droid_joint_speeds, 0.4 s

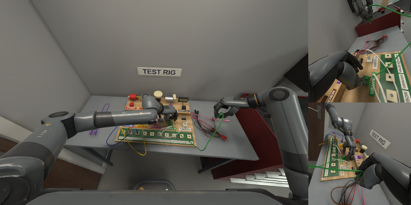R joints -4 45 22 119 89 -92 -30, 440 -344 190, -9 22 -97, 64 76 11, 3, tips 16 35 124, 24 56 125, 6 54 125, -14 43 56. L joints 52 37 -76 107 50 -38 29, 478 -110 75, -11 -19 -97, -52 85 -11, 26, tips 17 -26 124, 25 -68 124, 6 -68 124, -13 -40 66. Torso joints 751. Base. Head 0 49. Camera 128 0 644, 66 0 -75, 0 -100 0

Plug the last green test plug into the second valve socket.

[0.00, 0.00, 0.00, 0.00, 0.00, 0.00, 0.00, 1.00, 0.000, 0.000, 0.000, 0.000, 0.000, 0.000, 0.000, 0.000, 0.000, 0.000, 0.000, 0.000, 0.15, 0.12, 0.11, 0.21, 0.16, -0.16, 0.07, 0.72, 0.000, 0.000, 0.000, 0.000, 0.000, 0.000, 0.000, 0.000, 0.000, 0.000, 0.000, 0.000, 0.000, 0.000, 0.000, 0.000, 0.00, 0.00]
